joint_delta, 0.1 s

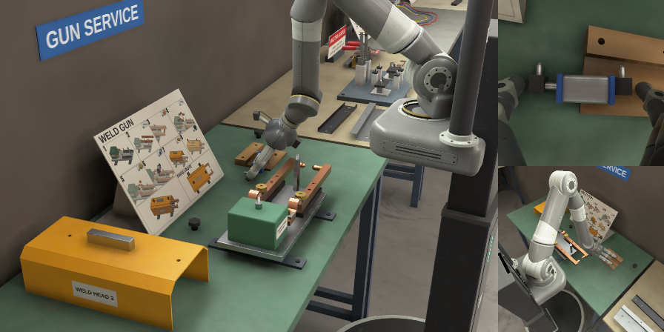R joints -31 43 -23 137 5 -35 109, 546 24 37, 56 -7 -83, 14 -97 18, 142, tips 0 -84 175, 30 122 159, 0 81 178, -30 122 159. Torso joints 860. Base. Camera -301 1595 851, 45 -79 -42, -87 -49 0

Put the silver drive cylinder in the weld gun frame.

R495504497499505502496499t500501501i500504496m500500500r500503497 B500500500
